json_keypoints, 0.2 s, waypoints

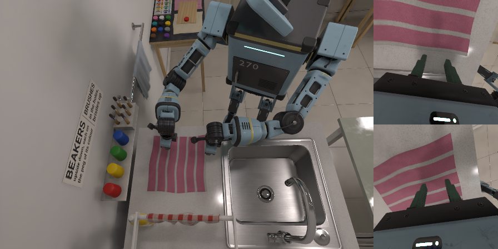R 553 -290 981, 7 -14 -99, -96 -29 -2, 45. L 490 -89 967, 4 -13 -99, -95 -30 0, 45. Base. Camera 819 70 1975, -36 -28 -89, -43 89 -11
{"right": {"points": [545.3, -273.0, 1099.2, 584.4, -280.3, 981.4, 521.9, -299.0, 979.9]}, "left": {"points": [485.8, -73.2, 1086.2, 459.4, -98.9, 967.5, 521.2, -79.6, 967.2]}, "base": [0.0, 0.0, 0.000]}

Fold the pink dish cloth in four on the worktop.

{"right": {"points": [549.5, -273.8, 1096.2, 587.7, -281.1, 978.1, 525.2, -299.8, 977.0]}, "left": {"points": [489.8, -74.3, 1083.7, 462.8, -99.8, 965.0, 524.7, -80.5, 964.5]}, "base": [3.5, -1.5, 0.003]}
